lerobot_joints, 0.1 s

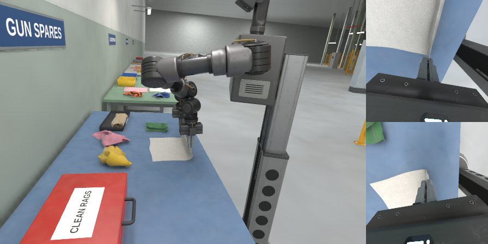R joints 79 22 -114 113 -69 -16 70, 385 -170 877, -7 -2 -100, -94 -33 8, 2. L joints 80 5 -121 123 -64 -23 134, 291 82 877, -7 -2 -100, -94 -33 7, 2. Torso joints 845. Base. Camera 179 1122 1351, 15 -94 -32, -98 -18 7
{"right_j1.pos": 79.4, "right_j2.pos": 22.3, "right_j3.pos": -114.1, "right_j4.pos": 112.9, "right_j5.pos": -68.9, "right_j6.pos": -15.5, "right_j7.pos": 69.6, "right_grip.pos": 2, "left_j1.pos": 79.8, "left_j2.pos": 4.7, "left_j3.pos": -121.3, "left_j4.pos": 122.8, "left_j5.pos": -64.3, "left_j6.pos": -22.5, "left_j7.pos": 134.0, "left_grip.pos": 2, "t1.pos": 845.3, "forward.pos": 0.0, "left.pos": 0.0, "turn_left.pos": 0.0}

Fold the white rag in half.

{"right_j1.pos": 81.4, "right_j2.pos": 20.0, "right_j3.pos": -112.7, "right_j4.pos": 106.5, "right_j5.pos": -70.4, "right_j6.pos": -8.8, "right_j7.pos": 66.2, "right_grip.pos": 0, "left_j1.pos": 82.4, "left_j2.pos": 9.3, "left_j3.pos": -119.6, "left_j4.pos": 120.2, "left_j5.pos": -62.1, "left_j6.pos": -16.1, "left_j7.pos": 126.4, "left_grip.pos": 0, "t1.pos": 846.2, "forward.pos": 0.0, "left.pos": 0.0, "turn_left.pos": 0.0}
